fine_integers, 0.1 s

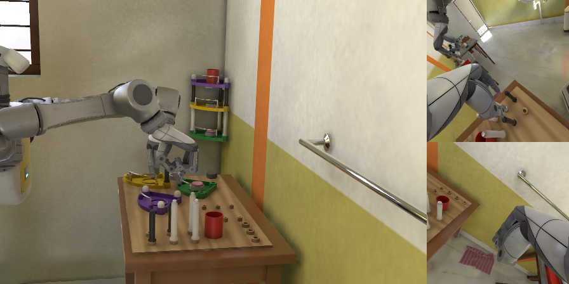R 551 -500 280, 0 0 -100, 100 0 0, 0, tips 22 48 87, 19 51 134, 6 47 80, -11 43 72. L 519 -202 214, -1 -1 -100, 26 97 -1, 21, tips 14 -25 134, 16 -77 135, 7 -47 80, -11 -44 71. Base. Camera 364 -1765 663, 20 95 -22, 98 -20 3
55055,-50007,28022,22238,22186,97,0,2248,4754,8664,1897,5136,13445,648,4710,8041,-1098,4341,7167,51918,-20158,21406,-4116,-31022,199,2076,1437,-2488,13381,1636,-7712,13536,654,-4657,7999,-1070,-4357,7081,0,0,0

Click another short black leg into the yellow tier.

55054,-50009,27999,22237,22193,108,0,2261,4759,8693,1835,5207,13423,626,4690,7983,-1098,4313,7208,50977,-25399,18371,-4081,-31111,349,2081,1416,-2431,13384,1579,-7664,13541,619,-4694,7988,-1069,-4356,7091,-3,5,-1
